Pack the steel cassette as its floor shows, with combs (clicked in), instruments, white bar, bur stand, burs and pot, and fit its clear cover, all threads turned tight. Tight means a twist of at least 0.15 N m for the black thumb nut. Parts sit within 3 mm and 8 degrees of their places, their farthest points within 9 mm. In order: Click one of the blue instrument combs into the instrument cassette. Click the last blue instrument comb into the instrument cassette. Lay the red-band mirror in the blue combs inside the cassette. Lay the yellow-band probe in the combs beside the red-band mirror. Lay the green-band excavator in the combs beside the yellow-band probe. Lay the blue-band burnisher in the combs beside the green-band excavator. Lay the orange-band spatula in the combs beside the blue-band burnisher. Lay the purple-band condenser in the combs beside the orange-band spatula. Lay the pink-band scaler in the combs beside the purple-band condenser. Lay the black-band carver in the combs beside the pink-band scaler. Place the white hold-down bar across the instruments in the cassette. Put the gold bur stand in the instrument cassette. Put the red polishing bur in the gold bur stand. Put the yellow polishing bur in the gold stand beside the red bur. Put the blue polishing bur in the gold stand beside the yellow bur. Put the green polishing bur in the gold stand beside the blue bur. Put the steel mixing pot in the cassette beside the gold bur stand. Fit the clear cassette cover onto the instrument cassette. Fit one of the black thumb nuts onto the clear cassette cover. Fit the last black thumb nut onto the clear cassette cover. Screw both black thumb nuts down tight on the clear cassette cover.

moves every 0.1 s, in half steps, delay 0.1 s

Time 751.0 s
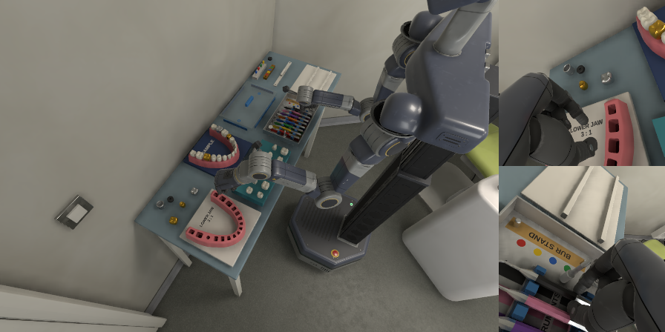C558 R574749493498600503554499584002t515533624i516558625m507544566r490542558l478541553e637711454 L482713362500600500597500477008t515469624i515437625m506456575r490460566l479461560e569707352

hold
hold
hold
R503488501
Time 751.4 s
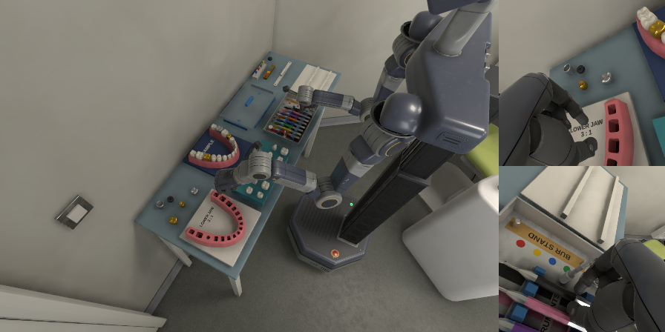C558 R574749494498600503554499584004t515533624i516559625m507544566r490542558l478541553e637711454 L482713362500600500597500477008t515469624i515437625m506456575r490460566l479461560e569707352

R503476501
R501458502i500502500m500500501r500500501l500500501
R501444502500498500500i499502500m500500502r500498503l500500502
R499440513500492500500i499502500m500501504r500499503
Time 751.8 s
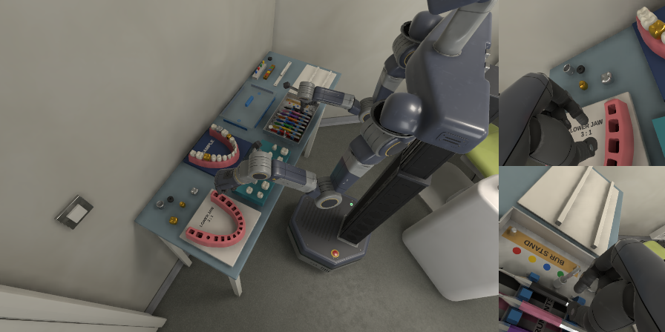C558 R574743494497600503554499584004t515533624i516560625m507544566r490542558l478541553e636711454 L482713362500600500597500477008t515469624i515437625m506456575r490460566l479461560e569707352

R496446529500484500500t500495500i499505500m500501504l501498503
R488462554499468498500t500495501r500500502l501498503
R482478577501454497500m500500502r500500502l501499504
R477492595502446499500i500502500m499500502r500500502
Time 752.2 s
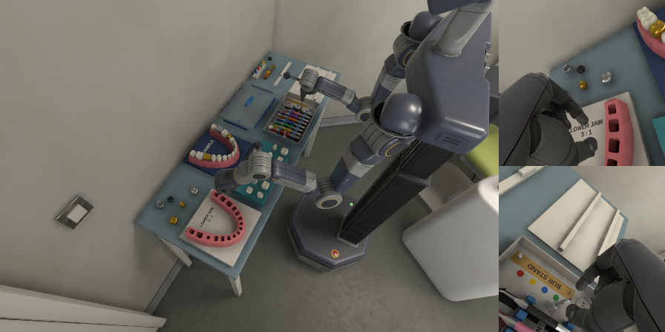C558 R572733502498600501538499593011t515529624i515564625m507545570r490541562l478539557e633711455 L482713362500600500597500477008t515469624i515437625m506456575r490460566l479461560e569707352

R477502605502440499500r500500502
R476506608500436500500r500500502l500500501
R475506606500436500500m500499501r500500502
R473506607502436499500
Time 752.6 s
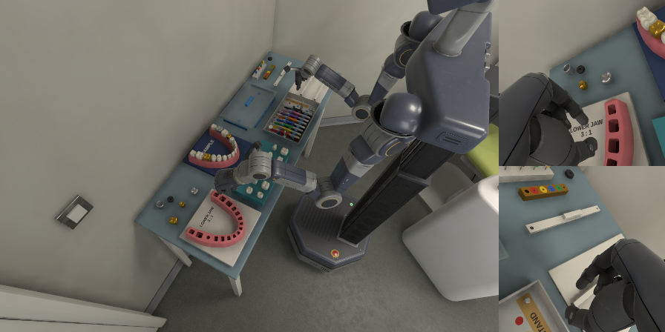C558 R567733525499600500493500600012t515528625i516566625m506545572r490541564l478539559e631710457 L482713363500600500597500477008t515469624i515437625m506456575r490460566l479461560e569707352

R473506607502436499500m500499501r500499501
R473508607501436502500m500499501r500499501
R475510609499436503500
R476512608501438502500
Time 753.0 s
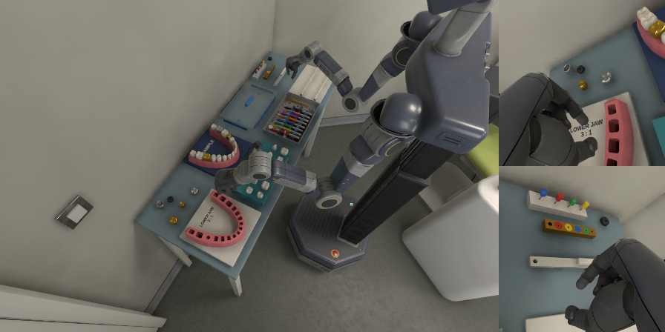C558 R560735549501600500447500585012t515528625i516566625m506544574r490540566l478539559e623707467 L482713363500600500597500477008t515469624i515437625m506456575r490460566l479461560e569707352

R476516603501440502500
R478520589500446500500
R483522572499456503500
R490520546499472503500
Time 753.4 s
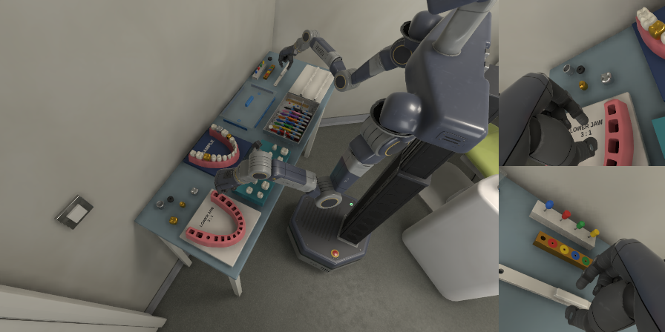C558 R555739570501600500417501555012t515528625i516566625m506544574r490540566l478539559e615697488 L482713363500600500597500477008t515469624i515437625m506456575r490460566l479461560e569707352

R494516523501486502500
R497508507501494502500
hold
R501500497500500500500
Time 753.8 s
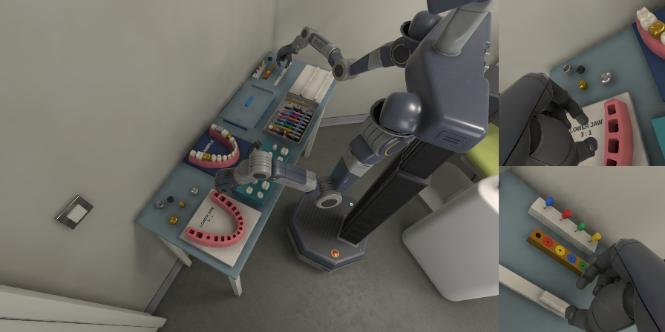C558 R554742575500600500411500546012t515528625i516566625m506544574r490540566l478539559e613690497 L482713363500600500597500477008t515469624i515437625m506456575r490460566l479461560e569707352

R501500497
R502502499
R505514497
R507528496
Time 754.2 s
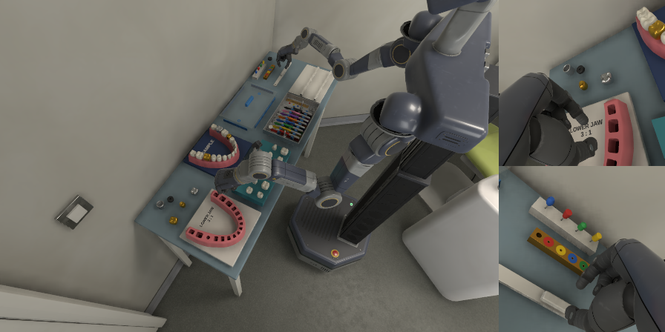C558 R554742575501600500411501546012t515528625i516566625m506544574r490540566l478539559e613690497 L482713363500600500597500477008t515469624i515437625m506456575r490460566l479461560e569707352

R505538497500498500500
R503538498t500505500i500497500
R503524498501500502500t500506500i500496500
R503510498t500506500i500496500
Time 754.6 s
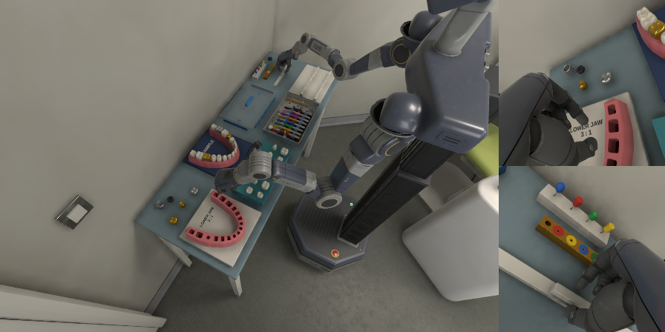C558 R555750575501600500411501546009t515530625i516564625m506544574r490540566l478539559e614690497 L482713363500600500597500477008t515469624i515437625m506456575r490460566l479461560e569707352

R501502497i500495500
Rt500505499i500496499
Rt501508497i501493498m500500497r500500497l501501498
R502498499t500500499i500499500m500500501r500500501l501500500
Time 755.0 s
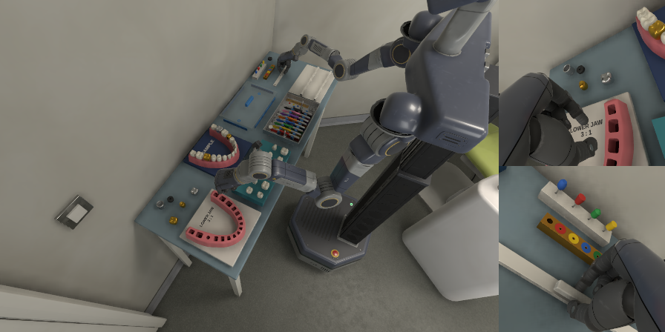C558 R555751575500600500411500546001t515535625i516560625m506544574r490540566l478539559e614690497 L482713363500600500597500477008t515469624i515437625m506456575r490460566l479461560e569707352

Rt500499500m500500501r500500501
R502494499t500503500i500498500m500500501r500500501
R503484498t501508498i501494498m500500497r500500497l500501498
R502474496l500500497
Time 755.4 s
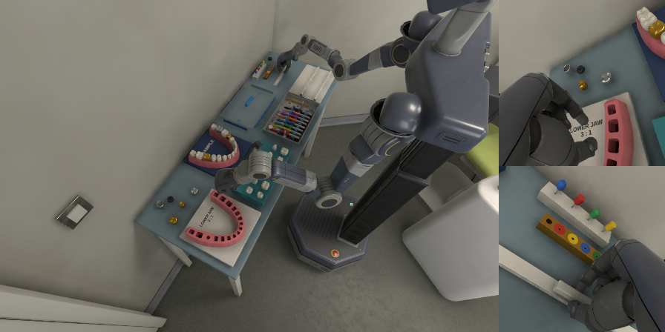C558 R555751575500600500411500546001t515535624i516560626m506544574r490540566l479539559e614690497 L482713363500600500597500477008t515469624i515437625m506456575r490460566l479461560e569707352

R502470499m500500497r500500497
R502470499t500505499i500496499m500500497r500500497l500500498
R502480499t500506498i501494498m500500497l501501498
Rt500507498i501493498m500500497r500501497l501501498
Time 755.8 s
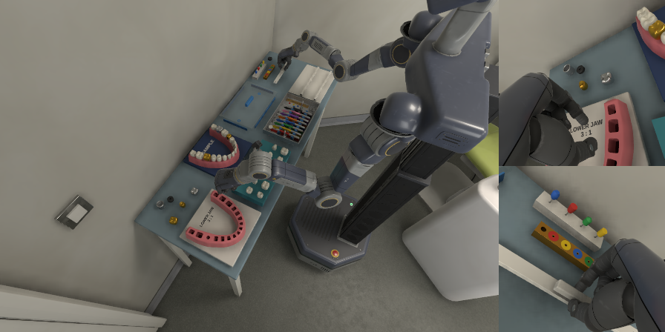C558 R555745575500600500411500546000t515536624i516559625m506544570r490540562l479539556e614691496 L482713363500600500597500477008t515469624i515437625m506456575r490460566l479461560e569707352

Rt501506498i501494498m500500497l500501498
Rt501506499m500500497
R501496497r500501499
R501492487
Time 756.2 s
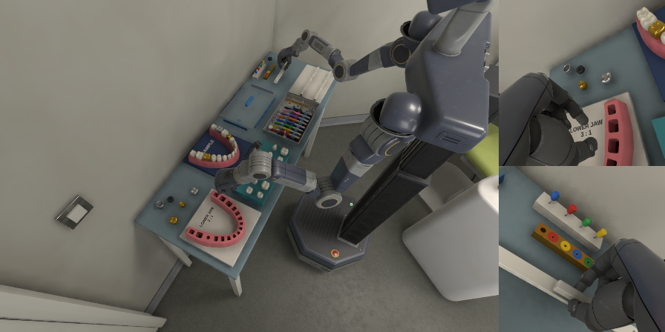C558 R555745575500600500411500546000t515536624i516559625m506544566r490541559l478541553e614691496 L482713363500600500597500477008t515469624i515437625m506456575r490460566l479461560e569707352

R504486473t501505499i501496499
R505478451t500504498i500497499m500500501l500500501
R505470429t500503499m500500502r500500501
R506466412500502500500i500498499m500500503r500500502l501499502e513542433
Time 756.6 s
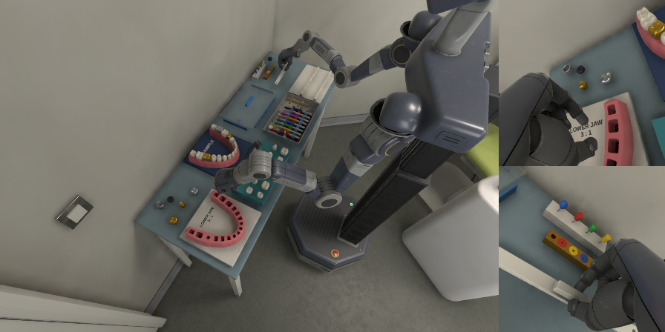C558 R555741567500600500411500546001t515536624i516560625m506544566r490542559l478541554e615695491 L482713363500600500597500477008t515469624i515437625m506456575r490460566l479461560e569707352

R506466405i501497499m500500503r500499503
R508468401498502501500t501506499i501495499m500500501r500500501
R508472398t501507498i501493498m500500499r500500499l500501499
R505474397500502500500m500500497r500501498l500501498
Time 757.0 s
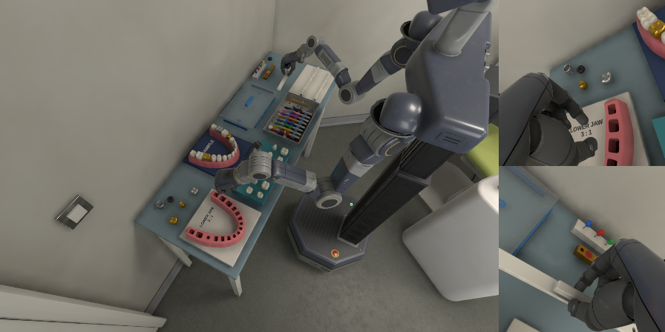C558 R556734546499600501412499547000t515536625i516560625m506544569r490541561l479540555e620704476 L482713363500600500597500477008t515469624i515437625m506456575r490460566l479461560e569707352

R505476397t501505498i501494498
R507480396498502501500t500504499i500496499m500500499
R507484396t501503499i500497499m500500501l500500501
R507488396t501505499i500495499r500500501
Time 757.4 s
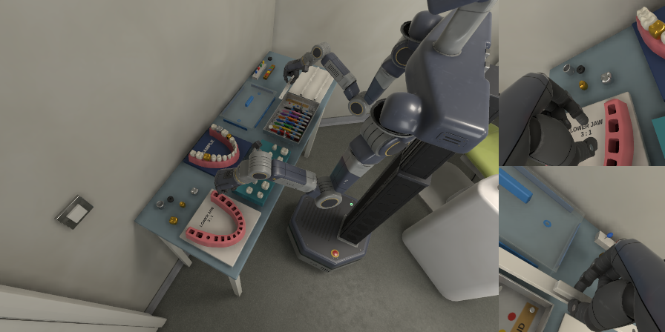C558 R557729523499600501413498549001t515536624i516559625m507544566r490542559l479541554e629710463 L482713363500600500597500477008t515469624i515437625m506456575r490460566l479461560e569707352

R507492396499502498500i501496499
R505494397t501504499m500500501
R505498397498502501500t500503499i500497499
R508502398t500502499m500500502r500499501l501499501
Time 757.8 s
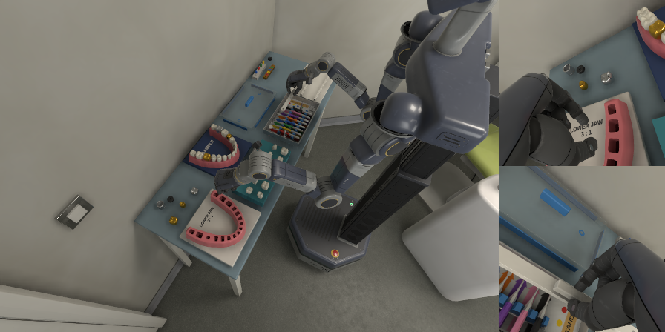C558 R558728500499600501413499550001t515536625i516560625m507544568r490542560l478541555e641711454 L482713363500600500597500477008t515469624i515437625m506456575r490460566l479461560e569707352

R508506401500502500500i500498499r500499502
R506512416m500500502l500499502
R504518435t500504499i500496499l500500501
R504518459498500501500t501507498i501493498m500500499r499500499l500501500
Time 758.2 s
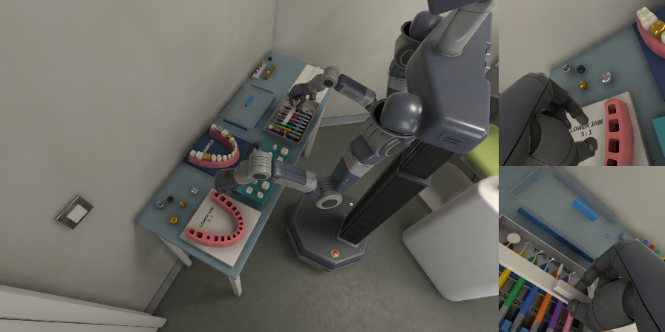C558 R560730480499600501414498551001t515536624i516560625m507544570r490541562l479539556e652711451 L482713362500600500597500477008t515469624i515437625m506456575r490460566l479461560e569707352

R503514479m500500497r499501498l500501498
R503506493t501507498i501493498r500500497
Rm500500497r500501497l500501498
Rl500501498
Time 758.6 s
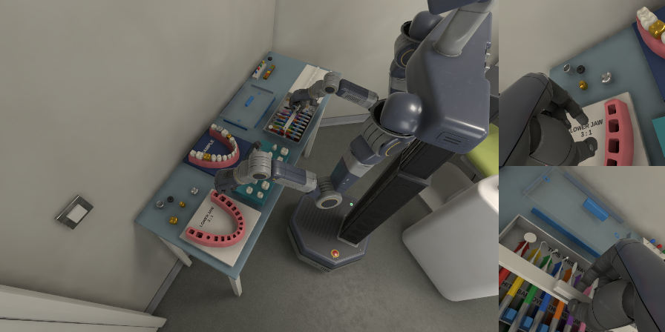C558 R560732476498600501414498551000t515536624i516559625m507544567r490541560l478540555e655710450 L482713363500600500597500477008t515469624i515437625m506456575r490460566l479461560e569707352

Rm500501498r500501498
hold
R502500499
R502502499
R500502500
R501502502500498500500
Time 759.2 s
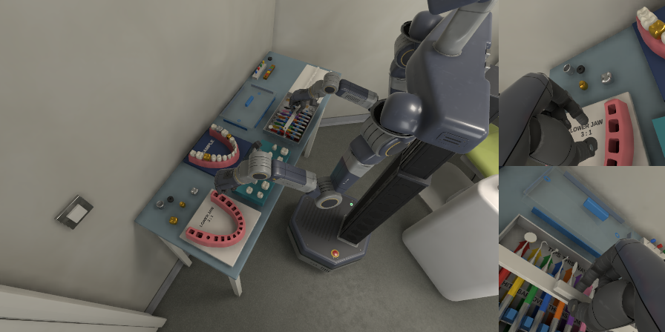C558 R560732476498600501414498551001t515536624i516559625m507545565r490542558l478541553e655710450 L482713363500600500597500477008t515469624i515437625m506456575r490460566l479461560e569707352

R501504502t500506498i501494498
R501506502502498499500
R503506501
R502508499t501507498
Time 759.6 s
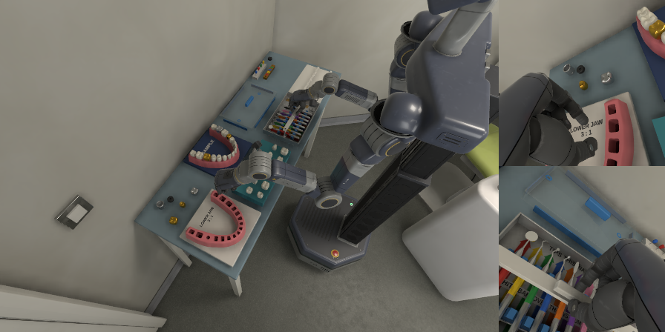C558 R559734476499600501413498550001t515536624i516559625m507545565r490542558l478541553e655710450 L482713363500600500597500477008t515469624i515437625m506456575r490460566l479461560e569707352

R502508499
R502506499t501508498
Rl501500499
R503500501
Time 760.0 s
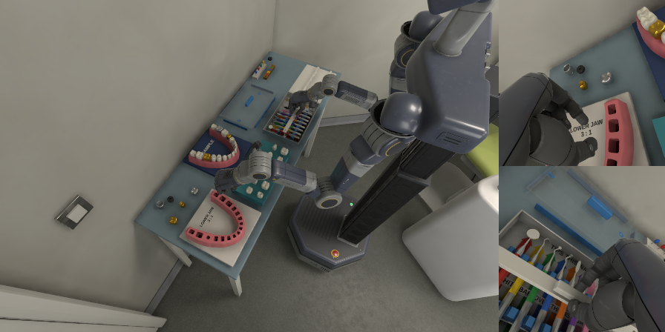C558 R559735476499600501413498550001t515536624i516559625m507545565r490542558l478541553e656710450 L482713362500600500597500477008t515469624i515437625m506456575r490460566l479461560e569707352

hold
hold
R503508501t501506498
R503518501
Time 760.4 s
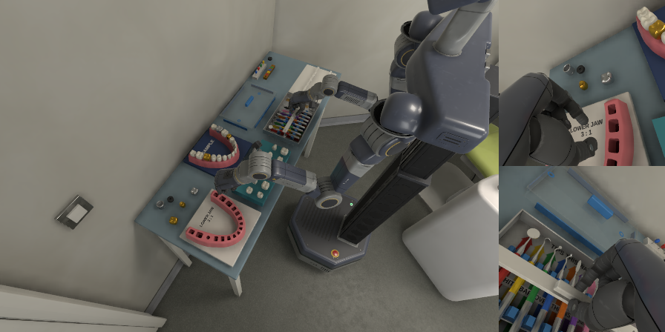C558 R559736476499600501413498550001t515537624i516559625m507545565r490542558l479541552e656710450 L482713362500600500597500477008t515469624i515437625m506456575r490460566l479461560e569707352

R503528501
R500534500
R503530501
R503520501t501505499i501495499
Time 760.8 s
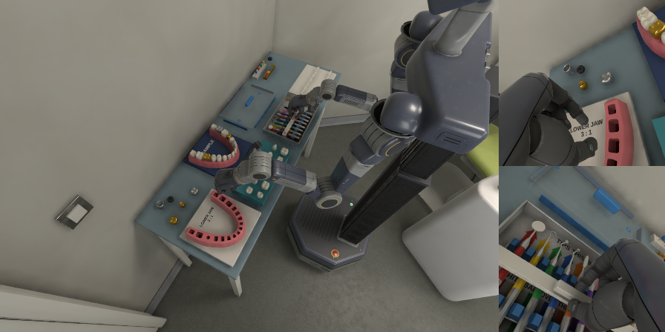C558 R559742476499600501413499550001t515536624i516559625m507545565r490542558l479541552e658710449 L482713362500600500597500477008t515469624i515437625m506456575r490460566l479461560e569707352

R503510501t500502500i500498500
Rt500499500i500501500
R502500499t500498500i500502500
Rt500497500i500503500
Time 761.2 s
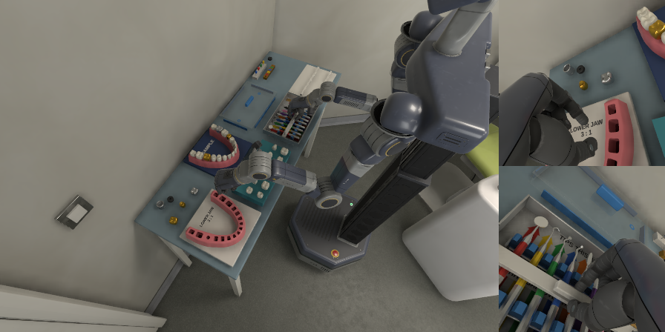C558 R559744476499600501413498550002t515535625i516560625m507545565r490542558l479541552e658710449 L482713363500600500597500477008t515469624i515437625m506456575r490460566l479461560e569707352

Rt500496500i499504500
Rt500495500m500500502r500500502l500499502
Rr500500503
Ri500501500m500498505r500499504l500498505
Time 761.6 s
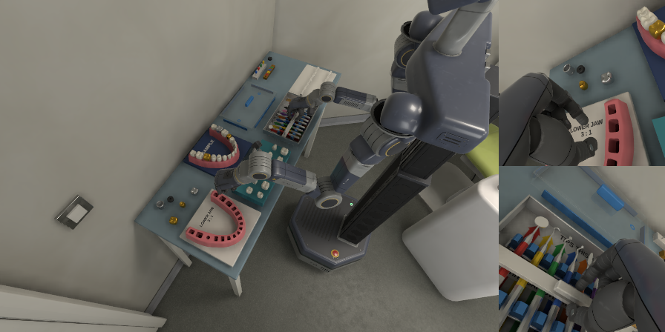C558 R559745476499600501413498550009t515530624i515564625m507545566r490542559l479541553e658710449 L482713362500600500597500477008t515469624i515437625m506456575r490460566l479461560e569707352

Rt500499500r500500504
Rt500499500m499500503l500499504
Rm499500502r500500502
Rm500500502r500500502
Rm500500502l501500501
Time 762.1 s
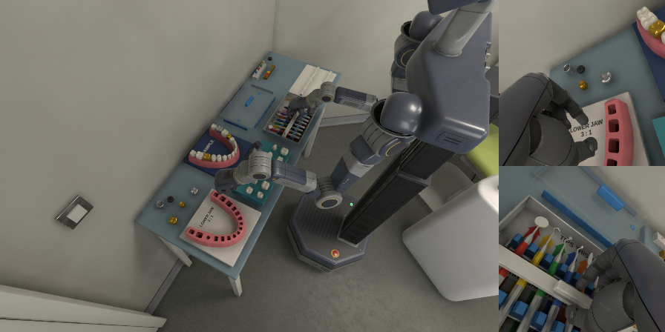C558 R559745476499600501413498550010t515529624i515565625m506543571r490542564l478539559e658710449 L482713362500600500597500477008t515469624i515437625m506456575r490460566l479461560e569707352

Rm500500502r500499501
R503496501m500500502r500499501
R503482501
R503462501m500501502r500499501
R500436500m500501501
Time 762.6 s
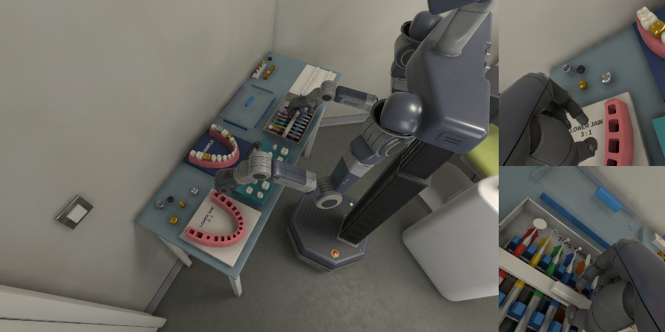C558 R559742476499600501413498550010t515528624i515565625m506543573r490541565l479539559e658710449 L482713363500600500597500477008t515469624i515437625m506456575r490460566l479461560e569707352

R502420499
R502430499
R503452501
R503476501
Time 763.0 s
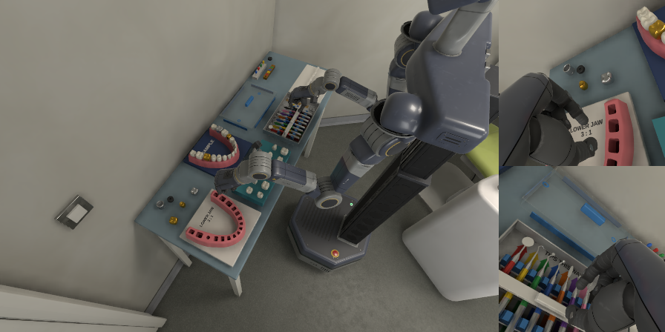C558 R559727476499600501413498550011t515528624i515565625m506544574r490540566l479539559e653711451 L482713362500600500597500477008t515469624i515437625m506456575r490460566l479461560e569707352

hold
hold
hold
B503501500
B513504499
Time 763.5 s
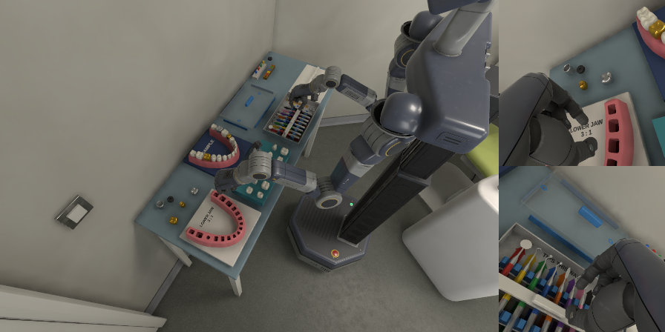C558 R559725476499600501413498550011t515528624i515565625m506544574r490540566l479539559e651711452 L482713362500600500597500477008t515469624i515437625m506456575r490460566l479461560e569707352

B527507498
B538510498
B544512498
B546512498
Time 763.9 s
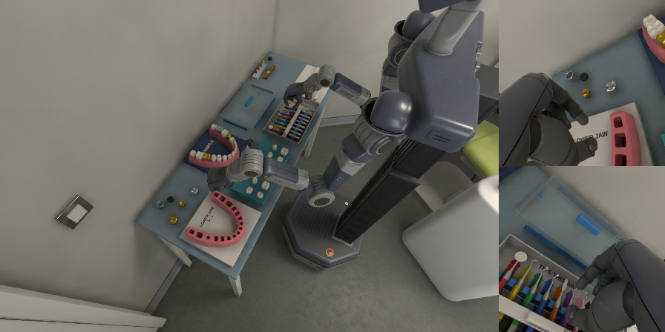C558 R551725479498600502413498550011t515528624i515565625m506544574r490540566l479539559e641711454 L473712365499600500597501476008t515469624i515437625m506456575r490460566l479461560e558707355

B542511498
B532509498
B519505498
hold
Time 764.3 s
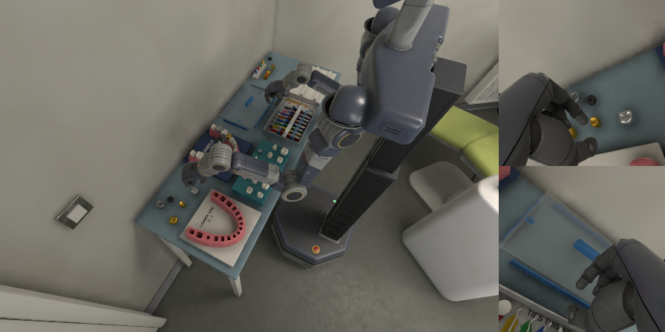C558 R530726484499600501414499551011t515528624i515565625m506544574r490540566l479539559e623711458 L452714371501600500597499476008t515469624i515437625m506456575r490460566l479461560e540707360

hold
hold
hold
hold
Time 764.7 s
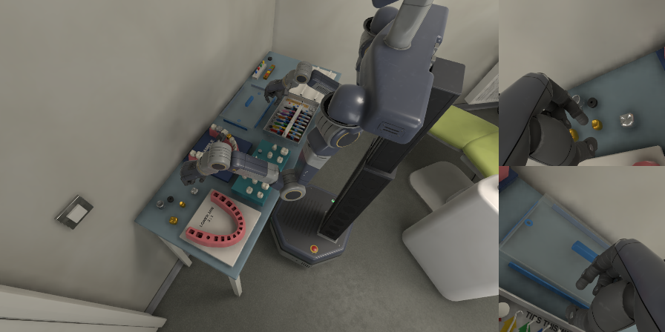C558 R531725484499600502414498551011t515528624i515565625m506544574r490540566l479539559e622711458 L453712371500600500597500476008t515469624i515437625m506456575r490460566l479461560e539707361

hold
hold
hold
hold
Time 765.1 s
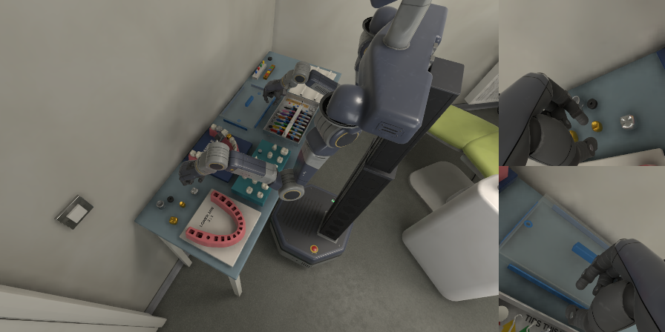C558 R530726485499600501414499551011t515528624i515565625m506544574r490540566l479539559e621711459 L451713372500600500597500475008t515469624i515437625m506456575r490460566l479461560e538707361

hold
R503498515t500496500i500504500
R502496532501500502500
R505494557
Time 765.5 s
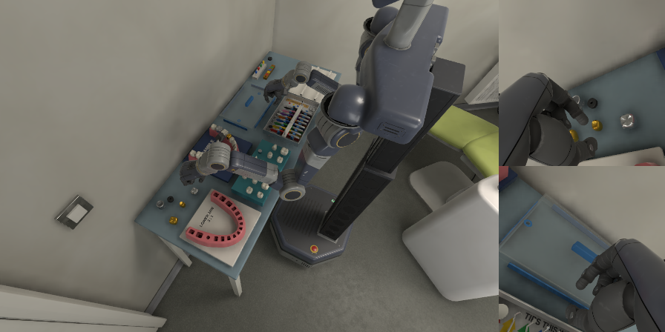C558 R530725486499600502414498551012t515528624i515566625m506544574r490540566l479539559e621711459 L452713372500600500597500476008t515469624i515437625m506456575r490460566l479461560e538707361

R507492582501498504500
R508492598
R510494607503498505500
R509498610503498505500
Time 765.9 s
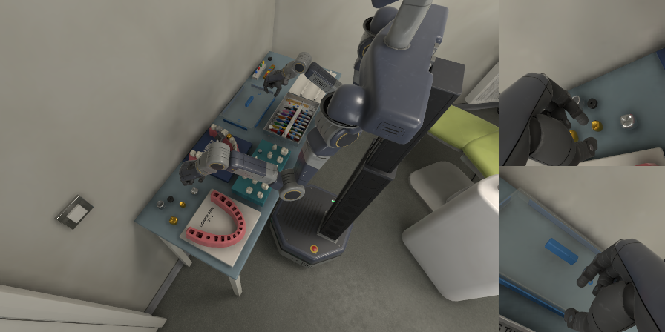C558 R531724502497600502413496550017t515525624i515569625m506544574r490540566l479539559e617711459 L452713372500600500597500476008t515469624i515437625m506456575r490460566l479461560e538707361

R509504610503498505500
R508508608503498505500
R510512607
R510518607502498503500
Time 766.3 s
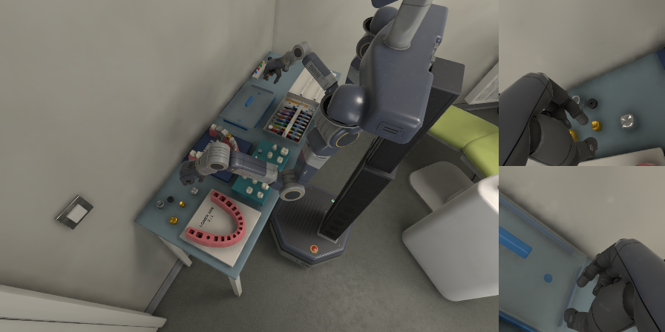C558 R532725529493600504413492548017t515525624i515569625m506544574r490540566l479539559e604711467 L452713372500600500597500476008t515469624i515437625m506456575r490460566l479461560e538707361

R508522605503498505500
R508524605503500505500
R510528604503498505500
R509532603503498505500
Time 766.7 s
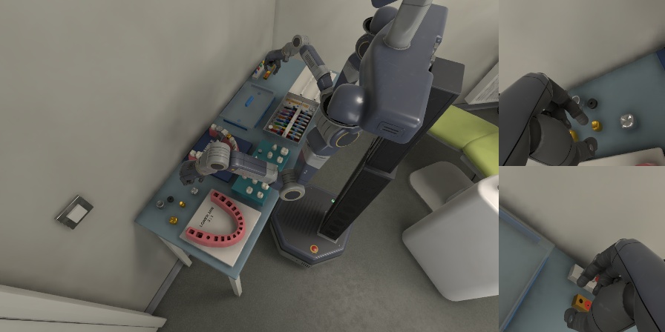C558 R534730550490599505412489547017t515525624i515569625m506544574r490540566l479539559e598708475 L452713372500600500597500476008t515469624i515437625m506456575r490460566l479461560e538707361

R508536598503500505500
R507538585503500505500
R505538569
R505530543
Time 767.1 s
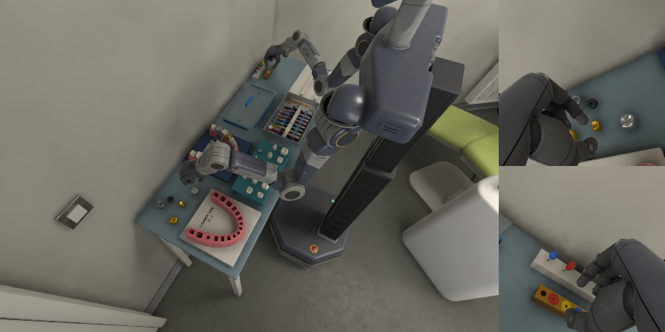C558 R535738572487599506412485546017t515525624i515569625m506544574r490540566l479539559e592703488 L452713372500600500597500476008t515469624i515437625m506456575r490460566l479461560e538707361

R503520522503500501500
hold
R502500499
hold
